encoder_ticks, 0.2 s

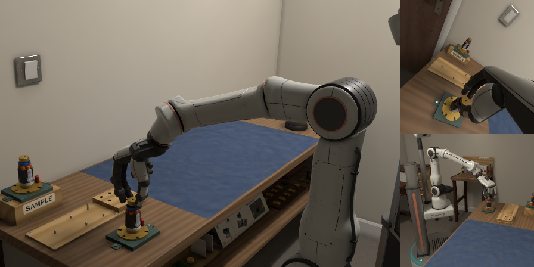R joints 44 -7 118 -14 37 -4, 449 -361 119, 0 -2 -100, 68 -73 2, 28, tips 22 41 177, 34 91 178, 9 91 178, -14 57 93, -31 56 84. Torso joints 337. Base. Camera 380 789 703, -9 -94 -33, -100 8 3
2550,1964,3385,1890,2471,2004,28,22,41,177,34,91,178,9,91,178,-14,57,93,-31,56,84,337,0,0,2048

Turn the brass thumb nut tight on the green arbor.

2587,1968,3383,2055,2471,1756,28,21,41,177,34,91,178,9,91,178,-14,57,93,-30,56,84,337,0,0,2048
